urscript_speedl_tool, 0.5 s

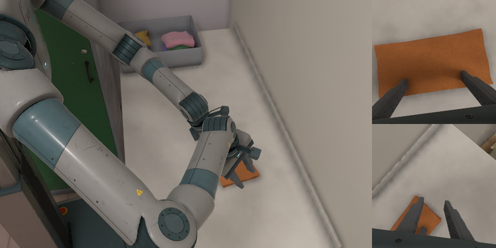R 164 895 616, 36 93 11, -61 32 -72, 48. L 89 1001 798, 29 95 10, 32 0 -95, 126. Base. Camera 1029, -1 73 68, 100 1 0

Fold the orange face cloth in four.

speedl(in_tool([0.000, 0.000, 0.000, 0.00, 0.00, 0.00]), a=5) # right
rq_move(159) # right
speedl(in_tool([-0.018, -0.001, -0.005, 0.00, 0.00, 0.00]), a=5) # left
rq_move(5) # left
set_base([0.000, 0.000, 0.000])
